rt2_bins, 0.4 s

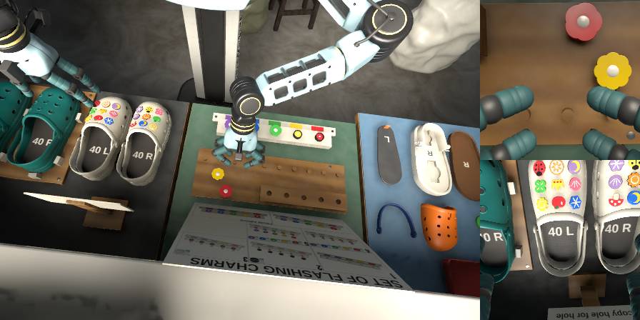R 465 -211 240, 0 0 -100, 0 100 0, 112, tips 19 -66 131, 19 66 131, -19 66 131, -19 -66 131. L 493 187 49, 36 2 -93, 3 -100 -1, 33, tips 19 25 109, 19 -25 109, -19 -25 109, -19 25 110. Base. Camera 735 189 710, -36 1 -93, -15 99 6

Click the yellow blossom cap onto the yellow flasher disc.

0 128 128 128 128 128 128 0 128 128 128 128 128 128 128 128 128 128 128 128 159 100 113 127 132 131 179 128 128 128 128 128 128 128 128 128 128 128 128 128 128 128
